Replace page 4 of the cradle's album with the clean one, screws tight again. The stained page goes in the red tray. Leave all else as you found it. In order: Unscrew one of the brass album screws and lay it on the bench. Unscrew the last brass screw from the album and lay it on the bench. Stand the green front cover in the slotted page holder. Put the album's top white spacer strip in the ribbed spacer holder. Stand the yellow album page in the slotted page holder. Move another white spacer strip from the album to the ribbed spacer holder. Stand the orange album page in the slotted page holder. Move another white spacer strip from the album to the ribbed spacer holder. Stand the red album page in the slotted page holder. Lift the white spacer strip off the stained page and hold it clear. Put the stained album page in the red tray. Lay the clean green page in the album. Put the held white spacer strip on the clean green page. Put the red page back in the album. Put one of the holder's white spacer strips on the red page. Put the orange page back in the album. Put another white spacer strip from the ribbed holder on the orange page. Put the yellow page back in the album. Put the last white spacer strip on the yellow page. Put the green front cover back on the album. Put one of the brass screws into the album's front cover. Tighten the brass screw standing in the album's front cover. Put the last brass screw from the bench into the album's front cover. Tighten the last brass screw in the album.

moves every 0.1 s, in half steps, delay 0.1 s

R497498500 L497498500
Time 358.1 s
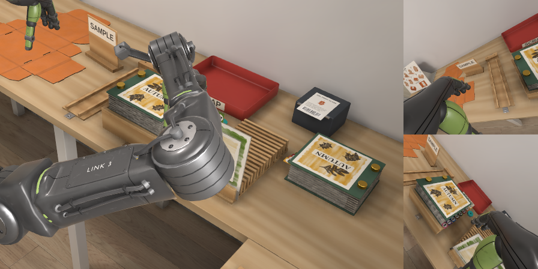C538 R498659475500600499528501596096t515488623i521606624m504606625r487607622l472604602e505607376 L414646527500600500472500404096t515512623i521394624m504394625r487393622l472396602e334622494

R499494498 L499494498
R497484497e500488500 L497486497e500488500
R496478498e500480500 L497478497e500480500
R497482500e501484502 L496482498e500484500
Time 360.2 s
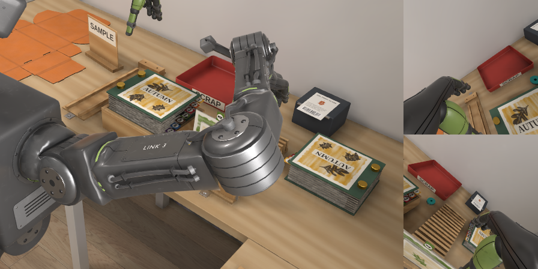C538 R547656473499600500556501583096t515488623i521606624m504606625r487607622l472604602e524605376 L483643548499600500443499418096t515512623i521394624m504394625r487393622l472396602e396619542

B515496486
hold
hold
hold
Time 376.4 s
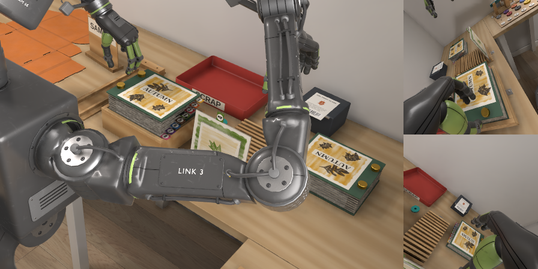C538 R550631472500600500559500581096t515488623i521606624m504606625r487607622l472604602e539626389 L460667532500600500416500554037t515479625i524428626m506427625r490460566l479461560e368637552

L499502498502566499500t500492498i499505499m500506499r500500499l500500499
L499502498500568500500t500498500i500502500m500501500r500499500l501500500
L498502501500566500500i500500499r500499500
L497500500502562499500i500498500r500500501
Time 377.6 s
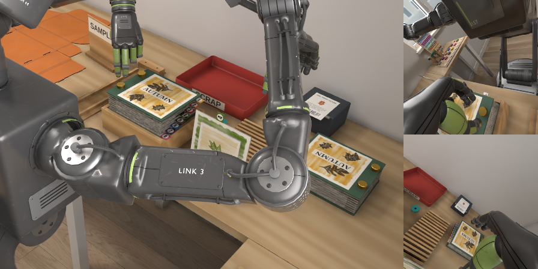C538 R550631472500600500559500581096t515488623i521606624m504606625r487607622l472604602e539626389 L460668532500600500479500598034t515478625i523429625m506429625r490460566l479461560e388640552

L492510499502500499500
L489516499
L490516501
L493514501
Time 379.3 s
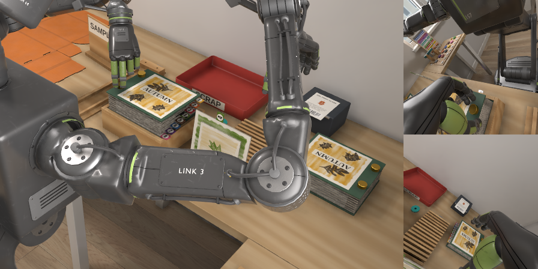C538 R550631472500600500559500581096t515488623i521606624m504606625r487607622l472604602e539626389 L458678532500600500479500598034t515478625i523429625m506429625r490460566l479461560e385645552

L497510500
L497510500
L497510500
L497498500
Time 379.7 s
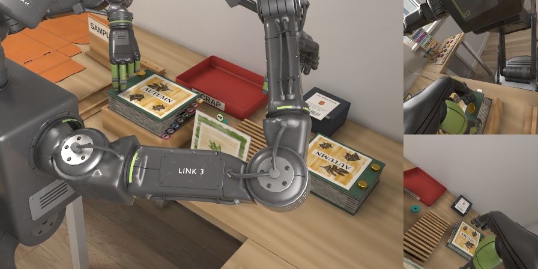C538 R550631472500600500559500581096t515488623i521606624m504606625r487607622l472604602e539626389 L458679532500600500479500598034t515478625i523429625m506429625r490460566l479461560e384646552

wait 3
Li501500500
hold
Lt500496500i501501501m500502500
L503498497t500494500i500504500m500505500
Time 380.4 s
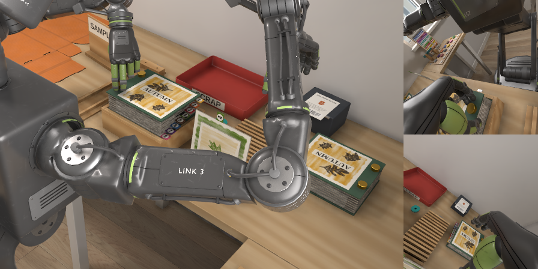C538 R550631472500600500559500581096t515488623i521606624m504606625r487607622l472604602e539626389 L458679532500600500479500598033t515477625i524429625m506429625r490460566l479461560e385646552

L510500494i500505500
L510500494t500495500i499506500m500505500
L503500497t500495500i500505500m500505500
Li500505500m500505500
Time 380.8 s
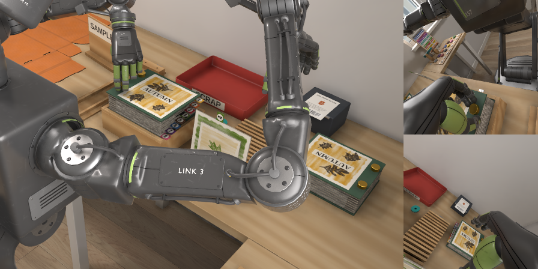C538 R550631472500600500559500581096t515488623i521606624m504606625r487607622l472604602e539626389 L460679531500600500479500598022t515471625i524435626m506435625r490460566l479461560e387646552

Lt500495500i500506500m500505500
Lt500495500i500504500m500505500
Lt500499500i499501500m500505500
L497502500500496500500t500496499i499504499m500501499
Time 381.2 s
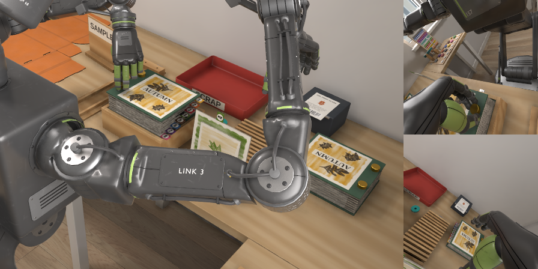C538 R550631472500600500559500581096t515488623i521606624m504606625r487607622l472604602e539626389 L460679531500600500479500598015t515469625i524437626m506441626r490460566l479461560e387646552

L496502501500490500500t501484495i498510497m500505497r500500498l500500498
L496502501500480500500t502473490i498515495m500510495r500500497l500500497
L496502501500470500500t504468486i497517493m499513493
L496502498500464500500t504470487r500500497l501500497
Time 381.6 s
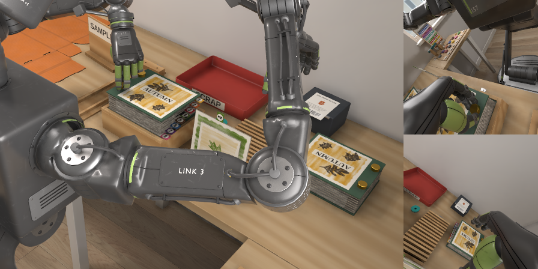C538 R550631472500600500559500581096t515488623i521606624m504606625r487607622l472604602e539626389 L460679531500600500463500593011t513466624i525439626m505441625r490460564l479461557e383647552

L496500498500462500500t506470487i496517494m499514493r500500497
L496500498500464500500l501499498
L497500500500464500500r500500497l500500498e467494501
L497500500500462500500
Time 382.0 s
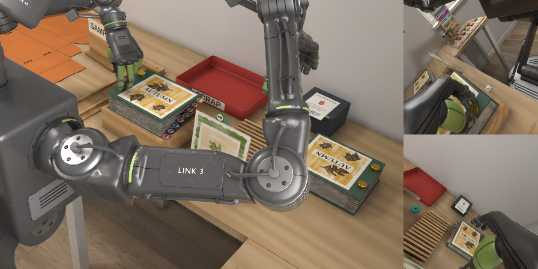C538 R550631472500600500559500581096t515488623i521606624m504606625r487607622l472604602e539626389 L460679531500600500443500582010t509465624i524440626m505441625r490460561l479461555e376646553

L497500500502462499500t512471487r500499497l500500498
L497500500502462499500
L497500500500462500500t515471487r500499498l500499498
L497500500500472500500
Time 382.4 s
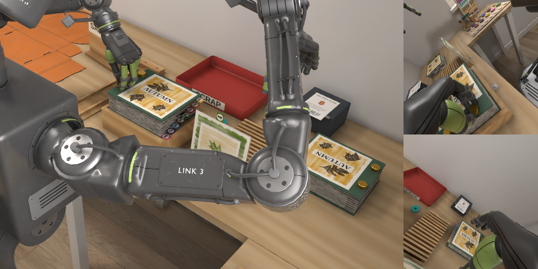C538 R550631472500600500559500581096t515488623i521606624m504606625r487607622l472604602e539626389 L460679531500600500421500561009t508464623i524441626m505442625r490459558l479460552e370645553

Lt517471487r499499498l500499499
hold
hold
Lt512480493i497511496m500509496r500499500l500499500
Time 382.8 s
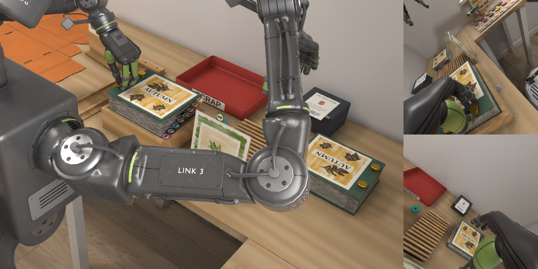C538 R550631472500600500559500581096t515488623i521606624m504606625r487607622l472604602e539626389 L460679531500600500419500559009t508465624i525440626m504442625r490458556l478459551e369645553

L497498500t503495499i499503499m500502499r501500500l501500500
Lt500501500i500499500m500498500l500501500
Lt500503500i500497500m500496500r500501500l500501500
L497498500t501507500i500494500m500493500r500501501l500501501
Lt505510500i500491499m501490500r500501504l501502502
Lt506507500i499491499m501494500l501501505
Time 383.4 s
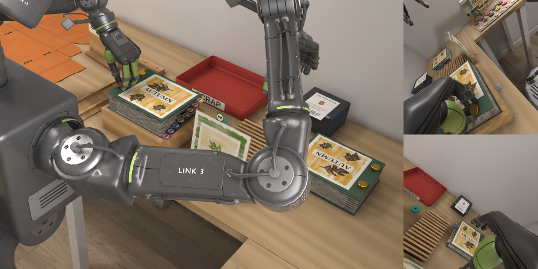C538 R550631472500600500559500581096t515488623i521606624m504606625r487607622l472604602e539626389 L460679531500600500419500559022t509472624i525434625m505435625r491459558l478461552e369645553

Lr500500507
Lt504494500i499503500m501504500r499500506l500499506
L499498498500498500500t502495501i500503501
L500500500m501504501l500500503
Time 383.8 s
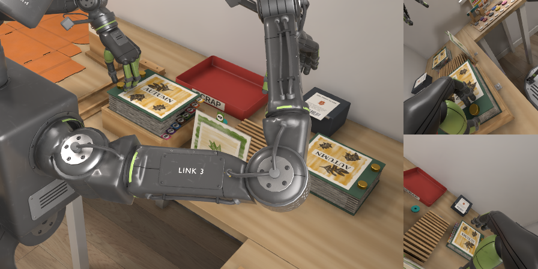C538 R550631472500600500559500581096t515488623i521606624m504606625r487607622l472604602e539626389 L460679531500600500419500559023t515471624i524432625m506435625r490460565l479461559e369645553

L500500500500498500500t500497500i500504500m500504500r500500501
L498500501500496500500t500496500i500505500m500505500
Lt500498500i500505500m500506500
L497498500502494499500t500501500i500505500m500505500
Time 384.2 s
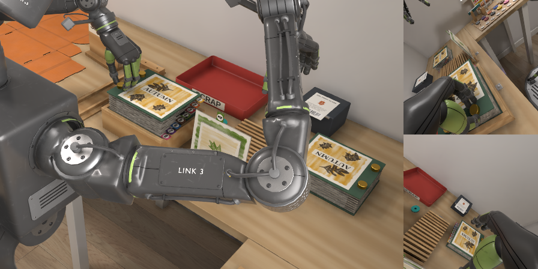C538 R550631472500600500559500581096t515488623i521606624m504606625r487607622l472604602e539626389 L460679531500600500418500557017t515469625i524436626m506439626r490460566l479461560e369645553

L497500500502482499500i500506500m500500499
L497500500500466500500i500506500e483486499
L496500498500442500500t501496499i499501499m500502499
L496500498500422500500t501488497i499503498m500506499r500500498l500500498
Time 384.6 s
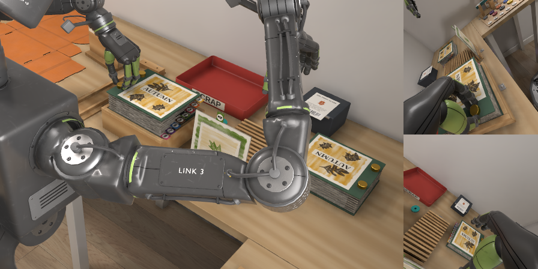C538 R550631472500600500559500581096t515488623i521606624m504606625r487607622l472604602e539626389 L460679531500600500409500541017t514471625i525440626m506440625r490460566l479461560e365643552

L496500498500412500500t502482495i498505498m500509498r500500497l501500497
L496500498500410500500t503481494i499507498m499510496
L497500497500408500500r500500497l501499497
L499500496497406500500r500500497
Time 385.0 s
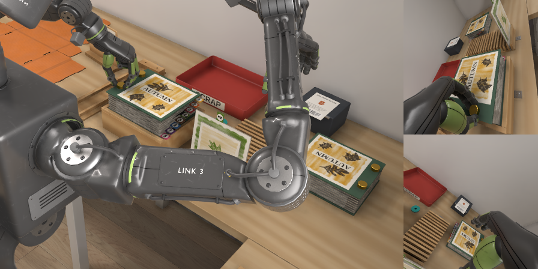C538 R550631472500600500559500581096t515488623i521606624m504606625r487607622l472604602e539626389 L460679531499600501405500470012t511467624i524441625m506441625r490460563l479461557e366638552

L500500497499404498500t508484495l501500498e571480503
L500500497500408500500t510484495i498507497r500500497l500500498
L500500494500436500500
L502498493501472502500t512485495i498508497m500506497r500499497l500500498
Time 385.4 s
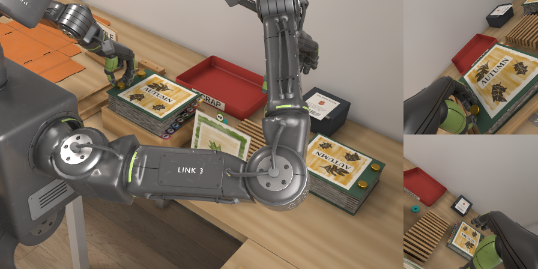C538 R550631472500600500559500581096t515488623i521606624m504606625r487607622l472604602e539626389 L460679531501600500436501423009t508466623i524441625m506444624r490460560l479460554e379635553

Lt514485496l500499498
L502498493498500501500
Lt515485496r500499498
L499498498500500500500
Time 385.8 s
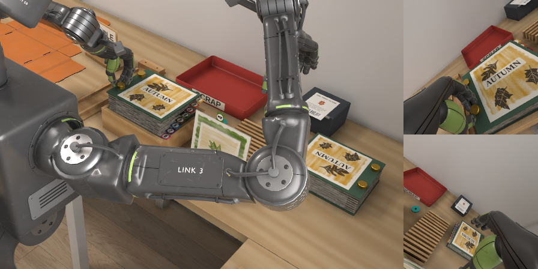C538 R550631472500600500559500581096t515488623i521606624m504606625r487607622l472604602e539626389 L459679531500600501442501419008t508465623i525440625m506444624r490459558l478459552e380635553

Lt515486496i497509497l500499499
Lr499499499
Li497511496m500501500
hold
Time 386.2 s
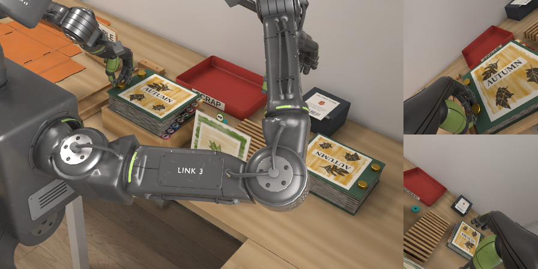C538 R550631472500600500559500581096t515488623i521606624m504606625r487607622l472604602e539626389 L459679532500600502442501419007t511465623i523439625m506449622r490458556l478458551e380635553

hold
L506500492498504501500t507492498i499506498m500499500
L507500489496508501500t501499500i500501500m500500499
L507500489497518500500t500502500i500498500m500498500
L505500491497532500500t501504500i500496500m500496500
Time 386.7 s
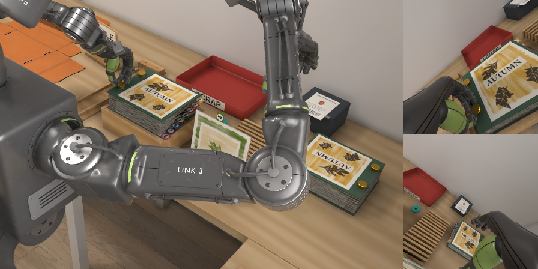C538 R550631472500600500559500581096t515488623i521606624m504606625r487607622l472604602e539626389 L459679531500600501439500421008t510466623i524439625m505448622r490458556l478458551e378635553

L505500491498554501500t502507500i500492500m500488502r500501502l500500501
L504500492498572501500t504508501i500492500m501484503r500501504l501502503
L500500494500582500500t504506501i500492500m501484503l501502505
Re500500500 L497500500500584500500t503503501m501492502r500501507l500501503e448510497
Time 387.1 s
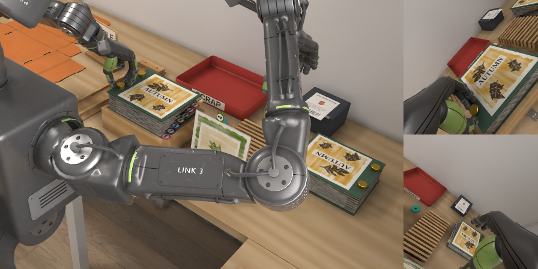C538 R551631472500600500559500581096t515488623i521606624m504606625r487607622l472604602e539626389 L460679530499600501409500459028t513474624i523430625m506433625r490459559l478460554e368638553

L497500503499584498500t502501500i501496500m500499500l500500502
L497498503499578498500i501501500m500502500r500501505l501501504
L498498501499548498500t501494499i500501500
L500498500499518498500t501488498i499505500m500504499r500499498l501500501
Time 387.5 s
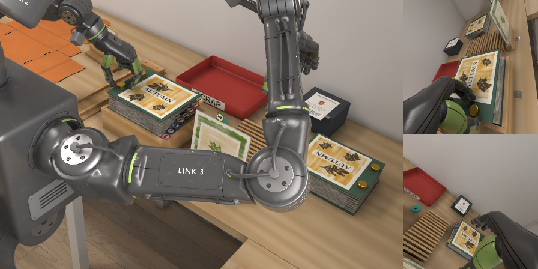C538 R550631472500600500559500581096t515488623i521606624m504606625r487607622l472604602e539626389 L460679531500600500400500508030t515475624i524428625m506431625r490460565l479461558e363640552

L499498498t501482496i499507499m500506498r500500497l501500497
Lt501485496l501500497
L499498498t499504501i501503501m500503501r500500502l500500502
L502500499i501501501r500500503
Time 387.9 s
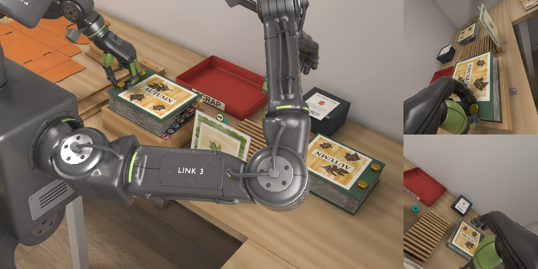C538 R550631472500600500559500581096t515488623i521606624m504606625r487607622l472604602e539626389 L460679531500600500401500511017t515467623i523435624m506437624r490460563l479461557e363641552

L502500499i500502501m500502502
Li500504500m500504500
Lm500504500
L496502498i500504500m500505500
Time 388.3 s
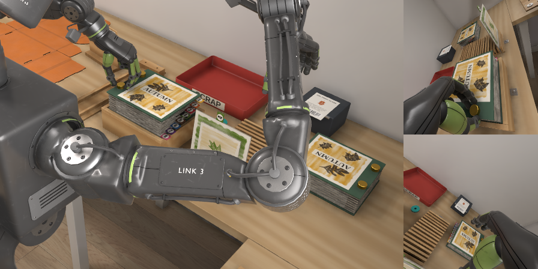C538 R550631472500600500559500581096t515488623i521606624m504606625r487607622l472604602e539626389 L460679531501600500401501511018t515473625i524439625m506442625r490460566l479461559e363641552

Li500504500m500504500
Li500505500m500499500
L494502500501498502500t501493499i500503499m500503499
L494502500501494502500t502479494i498508497m499509496r500499498l500500498
L494502500500488503500t504467487i497515493m499515492r500500497
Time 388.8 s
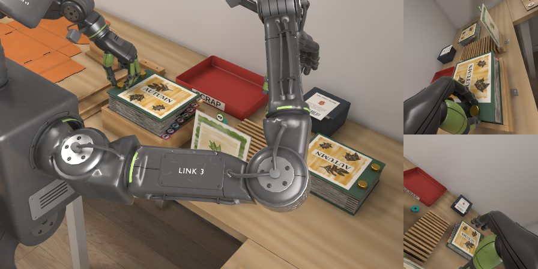C538 R550631472500600500559500581096t515488623i521606624m504606625r487607622l472604602e539626389 L460679531501600500400501509014t515470624i524441625m506443625r490460566l478461559e363641552

L494502500498476501500t504465484i497517492m499517490l501500497
L497502500500468500500i497518492m499518490r500500497l501499497
L496502498500464500500t506467485r500500497
L497502497500462500500l501499498
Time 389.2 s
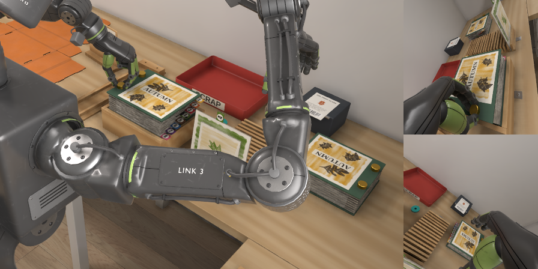C538 R550631472500600500559500581096t515488623i521606624m504606625r487607622l472604602e539626389 L460679531500600500401500488011t513468624i526442625m508443625r490460562l479460555e363640552

L496502495500462500500m497517491r500500497l500500498
L496502495500462500500
L497502497498462501500t509467485i495516493m496518490r500499497l500500498e523490502
L496502498498462501500t512467485m497520489l500499498
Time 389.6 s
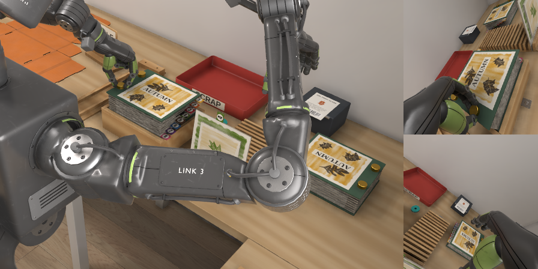C538 R550631472500600500559500581096t515488623i521606624m504606625r487607622l472604602e539626389 L460679531501600500407501462010t508468623i525444624m508442625r490460559l479460553e367638553

L496502498498462501500
L496502498500464500500t515467485r500499498
L496502498500478500500
Lt517467485r500499499l500499499
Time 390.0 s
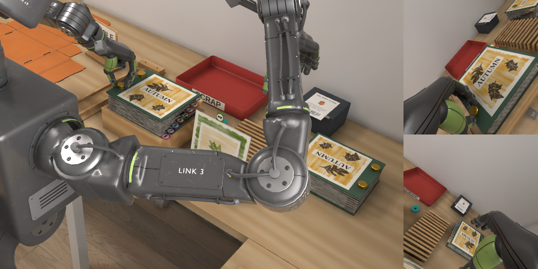C538 R550631472500600500559500581096t515488623i521606624m504606625r487607622l472604602e539626389 L460679531501600500418501442010t508467623i525444624m507442625r490458556l478459552e371637553

hold
hold
L497500497498498501500t512474490i497512495m499515493r500499500
Lt502490497i499505498m500505498
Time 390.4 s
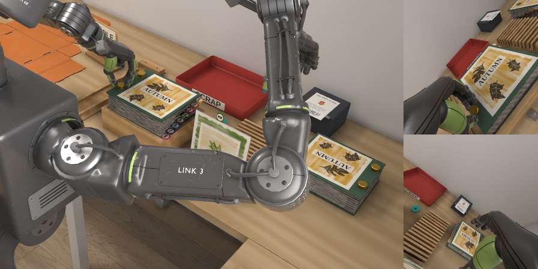C538 R550631472500600500559500581096t515488623i521606624m504606625r487607622l472604602e539626389 L460679531500600500419500441011t514468624i525441625m507444625r490458556l478458551e372637553

Lt495501500i500501500m500498500r500501500
Lt495502500i500498500m500496500r500501500
L499500496t497504500i500496500m500494500
Lt501507500i500492500m500490500r500501504l500500503
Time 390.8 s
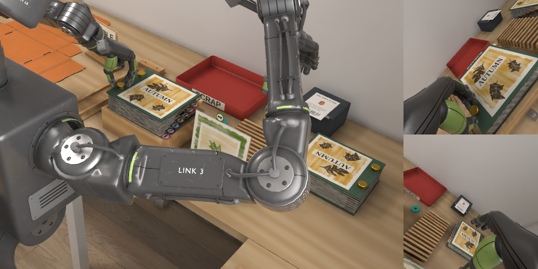C538 R550631472500600500559500581096t515488623i521606624m504606625r487607622l472604602e539626389 L460679531500600500419500441017t510471624i525440625m507439625r490458556l478458551e372637553

Lt504507500i499492500m499490500l501502505
Lt505506500m499493500r500501508l501502506
Lt504496501i499503501m500503501r500501507l501502506
Lt502495501i499503501m500504501
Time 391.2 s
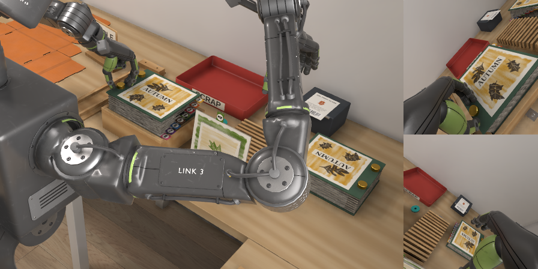C538 R550631472500600500559500581096t515488623i521606624m504606625r487607622l472604602e539626389 L460679530500600500419500441027t515475624i524434626m506433626r491460565l479460558e372637553

L497500500500498500500i500504500m500504500
L496500498500496500500t500494500i500507500m500506500
L496500498500496500500m500506500
L497500500500496500500t500494500i500506500
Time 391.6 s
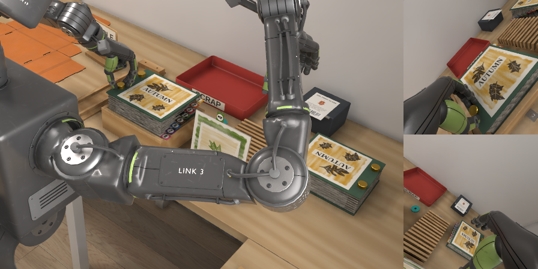C538 R550631472500600500559500581096t515488623i521606624m504606625r487607622l472604602e539626389 L460679530500600500420500440016t515470625i524439626m506439626r491460566l479461559e372637553

L497502500500494500500t500499499i499508499m500501499
L497502500500482500500t501497499i499505499m500502499
L497502500500466500500t501491497i499505498m500505498r499499499e534488497
L497502500501440502500t502483495i498506497m500508497r500500497l500500497
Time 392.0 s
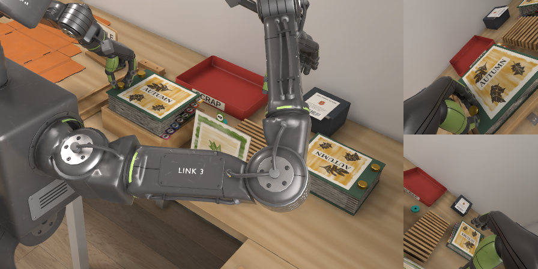C538 R550631472500600500559500581096t515488623i521606624m504606625r487607622l472604602e539626389 L460679530500600500429500430015t514470625i524442626m506439625r490460566l479461559e376636553

L497502500500418503500t503479494i498508497m500510496e586478490
L499502498498406501500r500500497e594454481
L499502498500404500500t504481494m499510496r500500497l501499498e589426469
L499502498501404502500m499510496r500500497l501499498e586418459
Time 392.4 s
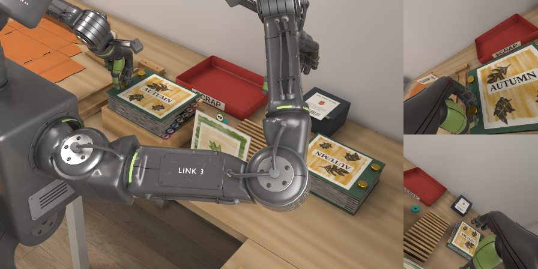C538 R550631472500600500559500581096t515488623i521606624m504606625r487607622l472604602e539626389 L461679530500600499484499401013t512468624i524443625m507439626r490460562l479460556e393626549

L499502498501404502500t506481494r500500497l500499498e578422453
L499502498500404500500e570426447
L499502498500410500500t506482494m499511495r500499497l500500498e559434446
L500502497500442500500e536460465
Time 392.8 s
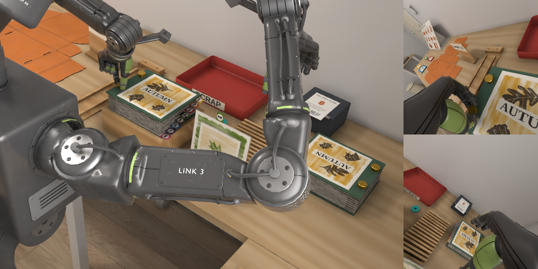C538 R550631472500600500559500581096t515488623i521606624m504606625r487607622l472604602e539626389 L461679531500600501555501416012t514467624i524443626m506438626r491460559l479459553e407610539

hold
Lt504483495i498509497m500512495r499499498l500499498
hold
L497502497499498498500
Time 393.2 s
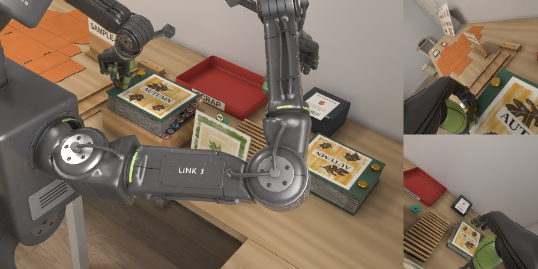C538 R550631472500600500559500581096t515488623i521606624m504606625r487607622l472604602e539626389 L461679531500600501558501419012t514467624i524442626m506438626r490459557l478459552e409608537

L493500495499486498500r500498499e505490491
L489500496497468500500e510482484
L489502496498444501500e522478474
L492502496498430501500e529488476
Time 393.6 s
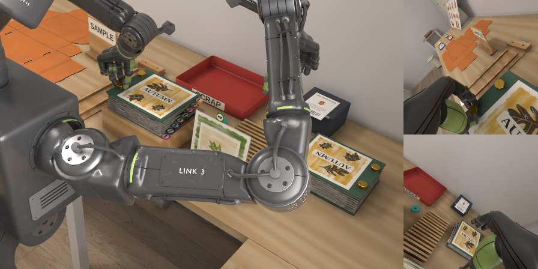C538 R551631472500600500559500581096t515488623i521606624m504606625r487607622l472604602e539626389 L460679531500600500575500434012t517468625i524442626m507440625r490457556l478458551e411605534

L495500497500450500500
L495500497500480500500
Lt500482494m499510496
hold
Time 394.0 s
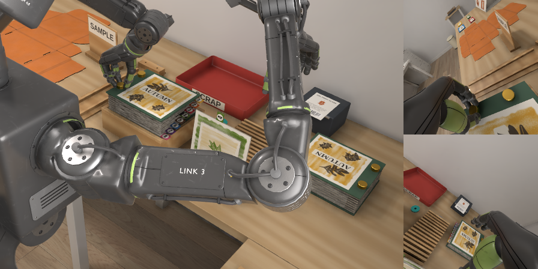C538 R550631472500600500559500581096t515488623i521606624m504606625r487607622l472604602e539626389 L460679531500600501588500453012t517468625i524442626m506440625r490457556l478458551e413604532

L497498500500500500500
hold
hold
hold
L497498500t499482494i498508497m500509496
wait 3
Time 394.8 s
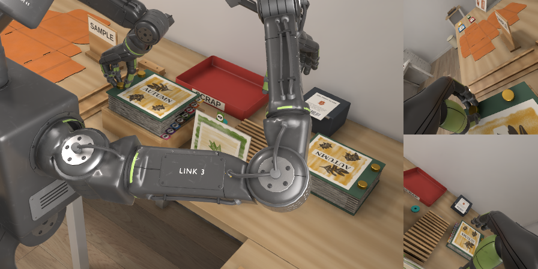C538 R550631472500600500559500581096t515488623i521606624m504606625r487607622l472604602e539626389 L460679531500600501588500453012t516468625i524442626m506440625r490457556l478458551e413605532

Lt499483494
L495500497500502500500t499492498i499504499m500504499
L493502495498506501500t500501500i500499500m500499500
L495502494497520500500t500502500i500497500m500497500
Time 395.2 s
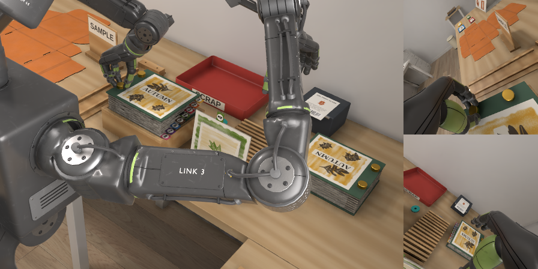C538 R550631472500600500559500581096t515488623i521606624m504606625r487607622l472604602e539626389 L460679531500600500587500451014t516469625i524442626m506440626r490457556l478458551e413604532

L493502495499538498500t500504500i500496500m500495500
L493500495500566500500t499507500i500490500m500492500r500502502l500501501
L495500497500590500500t498507500i500489500m500494500r500501504l501503503
L497500500500602500500t497506499i499490499m500497499r500503505l500502505e452482514
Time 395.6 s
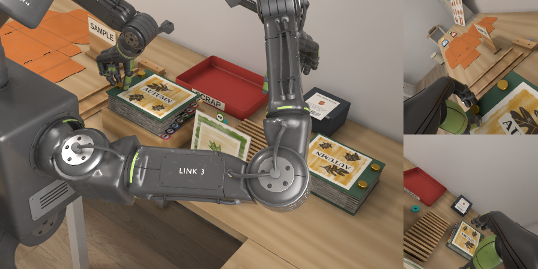C538 R550631472500600500559500581096t515488623i521606624m504606625r487607622l472604602e539626389 L459679530500600500549500413029t517475625i524431626m506432626r490459558l479460553e408602534

L496500501500604500500i499497499r500501506l500501503
L497500500500604500500i500502500m500501500l500500502
L499500498502604499500t499495500i500503500m500501500r500500505l501500504e418500527
L503500497500606497500t500488498i501507499m500504499r500500501l501500502
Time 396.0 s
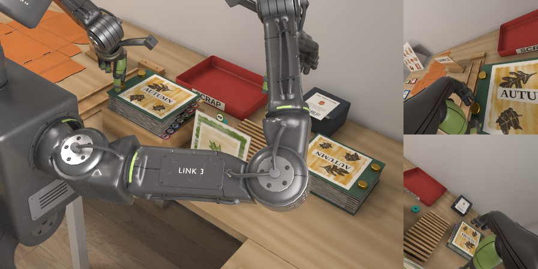C538 R550631472500600500559500581096t515488623i521606624m504606625r487607622l472604602e539626389 L458679531499600500485500401033t515477624i521426626m506432625r490460564l478461556e392601539

L509500495499606498500t501482497i502511498m500506498r500499498l500499499
L515498493497608497500t500484496i503512498m500507498r500500497l501500497e402532527
L520498486497610497500m500505498r500500497l501499498e407534520
L522498476496600495500t499512503i506503500m500495502r500501503l500501503e431528511
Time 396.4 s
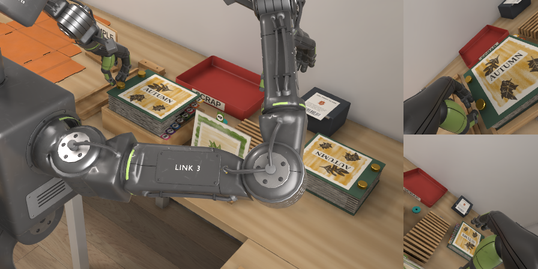C538 R549631474500600500559500581096t515488623i521606624m504606625r487607622l472604602e539626389 L456679535498600502418500443008t516459620i517433624m506440622r490460562l479460555e371606545

L521500469495592497500i507501501r500501503l500501503e453522506
L520500462495588497500i508499501r500500502e468522506
L506500492499576498500r500500502l500500502
L497500505499570498500i502499500e480556520
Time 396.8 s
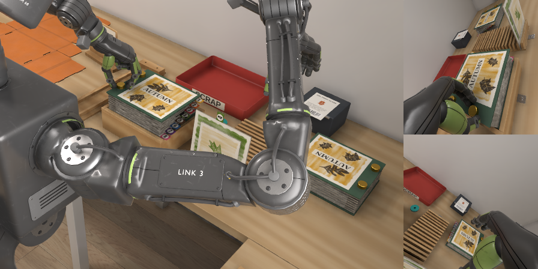C538 R552631470499600501559500580096t515488623i521606624m504606625r487607622l472604602e539626388 L461679529499600501400499494026t515473624i524433625m506432625r490460565l479461559e364611546

L495500510499570498500t500501500i500499500r500500501e494580526
L498500507500576500500e509598529
L500500503500582500500i499500500e529600525
L500500500500590500500i499500500
